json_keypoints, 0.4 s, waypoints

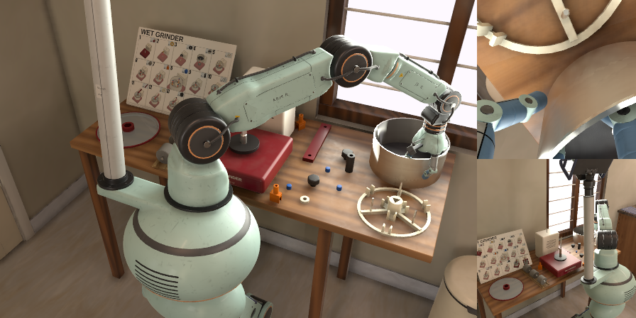R 453 -474 67, -1 -1 -100, 84 54 -1, 24, tips 0 -19 146, 17 10 147, -18 11 146. Base. Camera -789 -484 979, 71 36 -61, 44 -90 -2
{"arm": {"points": [453.9, -473.1, 186.5, 434.3, -486.1, 66.8, 471.4, -462.3, 66.2], "thumb": [0.0, -19.1, 146.5], "index": [17.1, 9.9, 146.7], "middle": [-18.5, 10.7, 146.3]}, "base": [0.0, 0.0, 0.000]}

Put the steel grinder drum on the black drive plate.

{"arm": {"points": [453.5, -472.8, 157.1, 436.1, -484.7, 37.3, 469.2, -463.5, 36.8], "thumb": [0.0, -18.1, 147.2], "index": [15.0, 9.2, 146.6], "middle": [-16.0, 9.0, 146.2]}, "base": [-0.1, 0.1, 0.000]}
